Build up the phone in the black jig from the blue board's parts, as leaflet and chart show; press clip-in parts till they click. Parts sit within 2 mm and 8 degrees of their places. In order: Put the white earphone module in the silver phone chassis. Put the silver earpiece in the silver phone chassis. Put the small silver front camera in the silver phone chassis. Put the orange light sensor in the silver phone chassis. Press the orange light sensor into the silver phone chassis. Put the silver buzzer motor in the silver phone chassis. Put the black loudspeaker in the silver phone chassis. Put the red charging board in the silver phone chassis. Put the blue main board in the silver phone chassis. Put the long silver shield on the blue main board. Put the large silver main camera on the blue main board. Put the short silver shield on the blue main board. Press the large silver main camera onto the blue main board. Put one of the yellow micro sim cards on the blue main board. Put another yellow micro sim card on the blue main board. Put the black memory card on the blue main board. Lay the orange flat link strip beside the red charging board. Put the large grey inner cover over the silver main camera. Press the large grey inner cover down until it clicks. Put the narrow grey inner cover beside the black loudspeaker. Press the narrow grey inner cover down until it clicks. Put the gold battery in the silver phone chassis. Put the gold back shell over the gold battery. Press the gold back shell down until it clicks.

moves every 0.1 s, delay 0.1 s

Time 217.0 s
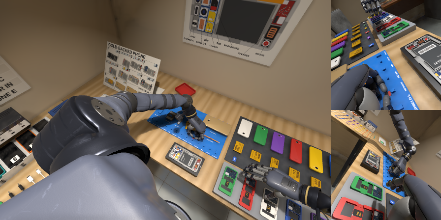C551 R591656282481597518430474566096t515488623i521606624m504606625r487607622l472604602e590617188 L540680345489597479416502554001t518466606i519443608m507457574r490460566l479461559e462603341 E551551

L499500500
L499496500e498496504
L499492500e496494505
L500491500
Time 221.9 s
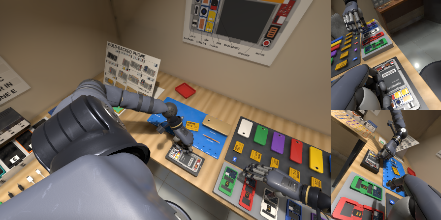C551 R591656282481597518430474566096t515488623i521606624m504606625r487607622l472604602e589617188 L520669323489597478413502550004t518468606i518439608m507457574r490460566l478461559e435589342 E551551

L508492504502485499500
L510495505502482499500
L512496506502482498500
L513497507503482498500
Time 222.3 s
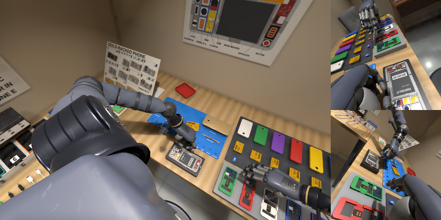C551 R591656282481597518430474566096t515488623i521606624m504606625r487607622l472604602e590617188 L524666325495598479405502531004t518468606i518439608m507457574r490460566l478461559e433586342 E551551

L515498508503482499500
L517499508502482499500
L518499509502482499500
L519499509503482499500
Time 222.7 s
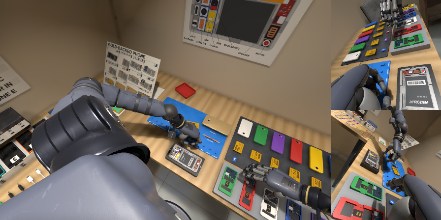C551 R591656282481597518430474566096t515488623i521606624m504606625r487607622l472604602e589617188 L531665329502598482400503505004t518468606i518439608m507457574r490460566l478461559e433587342 E551551

L520500509503482499500
L520500509503482500500
L519500510503482500500
L519500510504482500500
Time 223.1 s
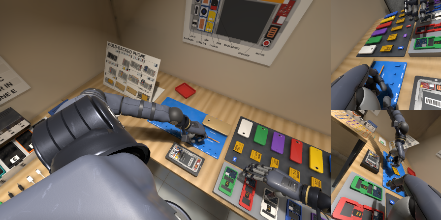C551 R591656282481597518430474566096t515488623i521606624m504606625r487607622l472604602e590617188 L540665333507599487402504478004t518468606i518439608m507457574r490460566l478461559e435596337 E551551

L519500509504482500500
L518500508503482501500
L518500508503482501500
L517500508503482501500
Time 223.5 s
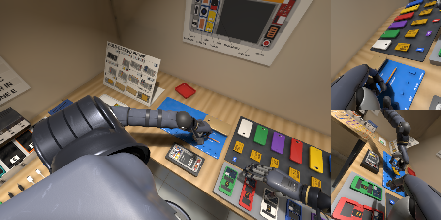C551 R591656282481597518430474566096t515488623i521606624m504606625r487607622l472604602e590617188 L548665337509599494412505454004t518468606i518439608m507457574r490460566l478461559e441608330 E551551

L516500507503481501500
L515500507503481501500e524520483
L514501506503482501500
L513502505503483502500
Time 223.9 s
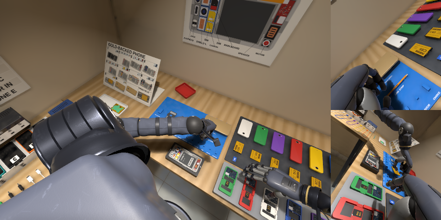C551 R591656282481597518430474566096t515488623i521606624m504606625r487607622l472604602e589617188 L555665341508600500428506431004t518468606i518439608m507457574r490460566l478461559e450618322 E551551

L512503505503482502500
L511503505503482502500
L509504504502483502500
L507507503502488502500
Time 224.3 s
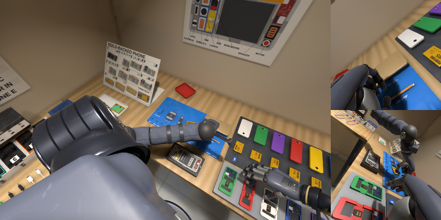C551 R591656282481597518430474566096t515488623i521606624m504606625r487607622l472604602e589617188 L559666343505600505448507415004t518468606i518439608m507457574r490460566l478461559e461624315 E551551

L505510502501494501500
L503507500
L501502500
hold
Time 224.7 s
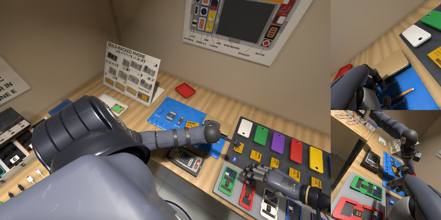C551 R591656282481597518430474566096t515488623i521606624m504606625r487607622l472604602e589617188 L561669344503600506455507411004t518468606i518439608m507457574r490460566l478461559e467626311 E551551

hold
L501510499
L502519499
L502521499
L501516499
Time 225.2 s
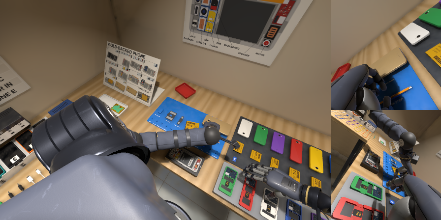C551 R591656282481597518430474566096t515488623i521606624m504606625r487607622l472604602e589617188 L562673344503600506455507411004t518468606i518439608m507457574r490460566l478461559e468627310 E551551

L500510499
L500505500
L500502500
hold
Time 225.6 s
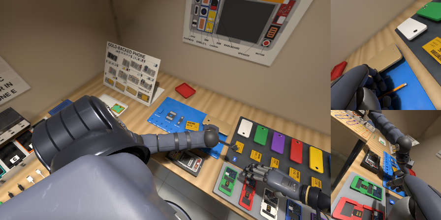C551 R591656282481597518430474566096t515488623i521606624m504606625r487607622l472604602e589617188 L562678344503600506455507411004t518468606i518439608m507457574r490460566l478461559e468627309 E551551

hold
Lt500495500i501505500
hold
Li500505500
Li500505500
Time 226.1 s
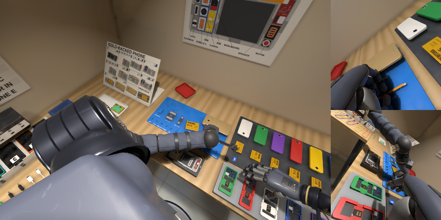C551 R591656282481597518430474566096t515488623i521606624m504606625r487607622l472604602e589617188 L562678344503600506455507411000t518464606i519443608m507457574r490460566l478461559e468627309 E551551

Li500505500
Lt500499500
Lt499501500i500500499
Lt500499499i501503498r500500499
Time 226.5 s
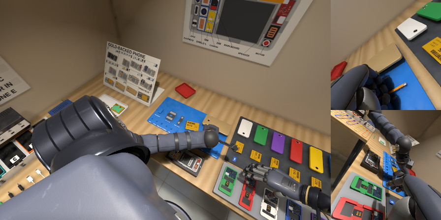C551 R591656282481597518430474566096t515488623i521606624m504606625r487607622l472604602e589617188 L562678344503600506455507411000t518463606i519447608m507457574r490460565l478461559e468627309 E551551

Li501504497m500500497r500500497l501500498
hold
L500499499t500498499m500500497r500500497l501500497
L499497499m500500497r500500497
L499494499m500500497l500500498e499498504
L499490499m500500497r500499498l500499498
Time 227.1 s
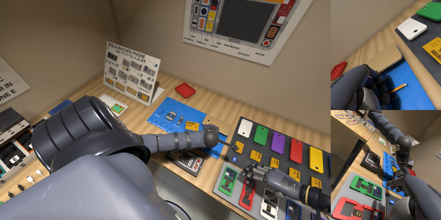C551 R591656282481597518430474566096t515488623i521606624m504606625r487607622l472604602e589617188 L562678344503600506455507411000t518462605i519447608m507457569r490460562l479461556e468627309 E551551

L500490500i500503499
Lm500499498r500499498
Lr499499499l500499499
Lt501497499
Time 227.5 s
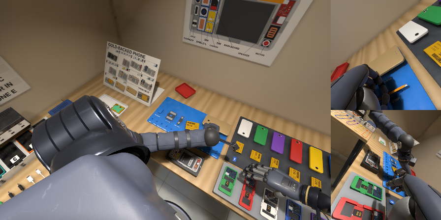C551 R591656282481597518430474566096t515488623i521606624m504606625r487607622l472604602e590617188 L562675344503600506455507411000t517462606i519449608m507456567r490459560l479460554e468627310 E551551

hold
L499496500
L499489499
L495482496
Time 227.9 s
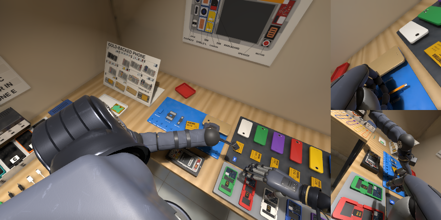C551 R591656282481597518430474566096t515488623i521606624m504606625r487607622l472604602e589617188 L562674344503600506455507411000t518462606i519449608m507456566r490459559l478459554e468627310 E551551

L487479490
L476482483500499500500
L467488476e469500493
L461495471e463498491
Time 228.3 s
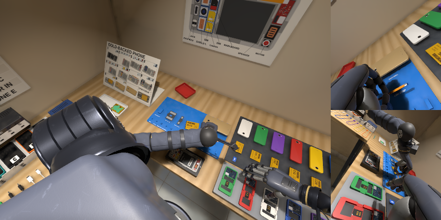C551 R591656282481597518430474566096t515488623i521606624m504606625r487607622l472604602e589617188 L554666338503600506456507411000t518462606i519449608m507456566r490459559l478459554e462626310 E551551

L460499470e461496488
L462502472500499501500e464495487
L467505476e468495488
L474509481500499500500e475495490
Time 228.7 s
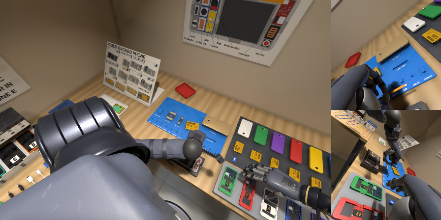C551 R591656282481597518430474566096t515488623i521606624m504606625r487607622l472604602e590617188 L538666326503600507457507410000t518462606i519449608m507456566r490459559l478459554e446625305 E551551

L481513486
L489515491
L495514496
L499509499
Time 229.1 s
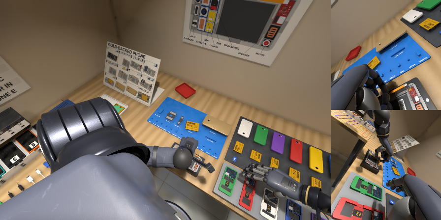C551 R591656282481597518430474566096t515488623i521606624m504606625r487607622l472604602e590617188 L531671321503600507457508410000t518462606i519449608m507456566r490459559l478459554e438623301 E551551

L500504500
hold
hold
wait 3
L500500500504501496500
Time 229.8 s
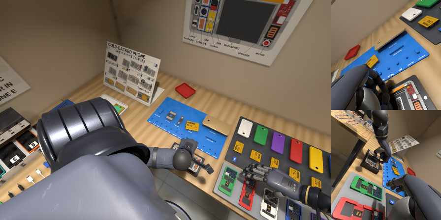C551 R591656282481597518430474566096t515488623i521606624m504606625r487607622l472604602e589617188 L531673321503600507457507410000t518462606i519449608m507456566r490459559l478459554e437623300 E551551

L500500500508503492500
L499501499510504490500
L499501499509504489500
L499502499506503493500
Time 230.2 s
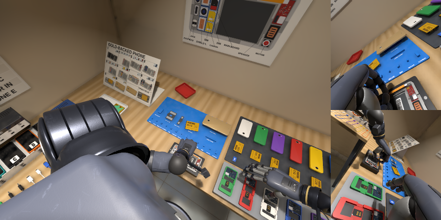C551 R591656282481597518430474566096t515488623i521606624m504606625r487607622l472604602e589617188 L531673321513598516455520413000t518462606i519449608m507456566r490459559l478459554e433622299 E551551

L500503499
hold
L500502500
L499501500
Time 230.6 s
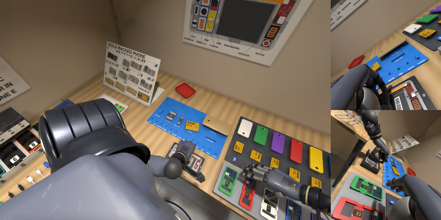C551 R591656282481597518430474566096t515488623i521606624m504606625r487607622l472604602e589617188 L532673321519596521454527415000t518461606i519449608m507456566r490459559l478459554e431621298 E551551

L499501499
L499500499
L499500499499500500500
L500501500495500503500
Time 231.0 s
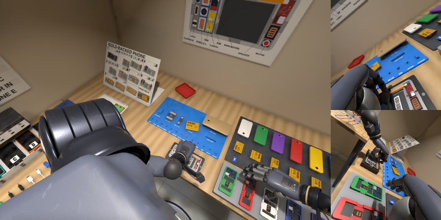C551 R591656282481597518430474566096t515488623i521606624m504606625r487607622l472604602e590617188 L531674321519596521455527415000t518461605i519449608m507456566r490459559l478459554e431621298 E551551

L501501501491500506500
L501501502488500507500e509500515
L501501502489500507500t500498499
L501500501493500505500i501503499
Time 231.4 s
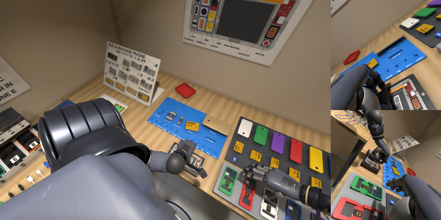C551 R591656282481597518430474566096t515488623i521606624m504606625r487607622l472604602e590617188 L531674320513599509453514413000t518461605i519449607m507456566r490459559l478459554e433621301 E551551

L500500500
hold
hold
hold
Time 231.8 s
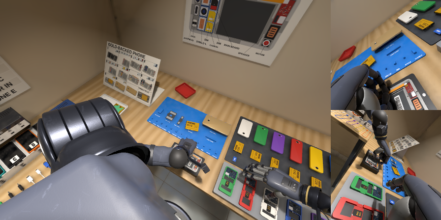C551 R591656282481597518430474566096t515488623i521606624m504606625r487607622l472604602e589617188 L531674320508600503453507412000t518461605i520450607m507456566r490459559l478459554e434621303 E551551

hold
Li500503498
hold
Li500502498
hold
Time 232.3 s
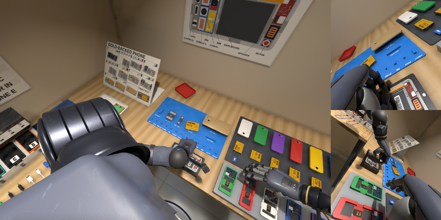C551 R591656282481597518430474566096t515488623i521606624m504606625r487607622l472604602e590617188 L531674320508600503453507412000t518461605i520450607m507456566r490459559l478459554e434621303 E551551

Li500502499
Li500503499
hold
L500498500
L500497500502500499500
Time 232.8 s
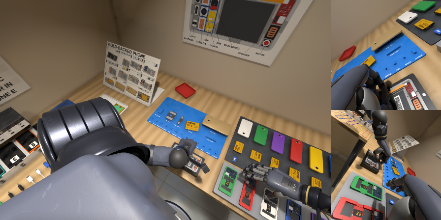C551 R591656282481597518430474566096t515488623i521606624m504606625r487607622l472604602e590617188 L531674320508600503453507412000t518461606i520451607m507456566r490459559l478459554e434621303 E551551

L500498500506500496500
L499499499509499494500t500497499
L499500499510499494500
L499501499508499495500
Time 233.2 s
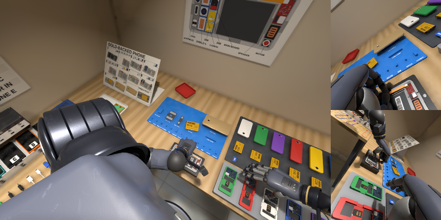C551 R591656282481597518430474566096t515488623i521606624m504606625r487607622l472604602e589617188 L531673321513599511454516413000t517461606i520451607m507456566r490459559l478459554e432621301 E551551

L500502500
L500503500
hold
L500501500
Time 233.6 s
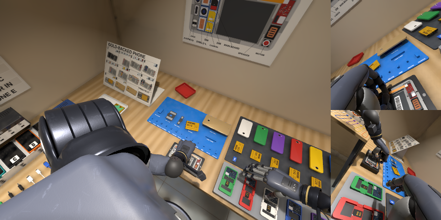C551 R591656282481597518430474566096t515488623i521606624m504606625r487607622l472604602e589617188 L531674321517597518455524414000t517461606i519451607m507456566r490459559l478459554e431621298 E551551

L499501499
hold
hold
L500501500498500501500
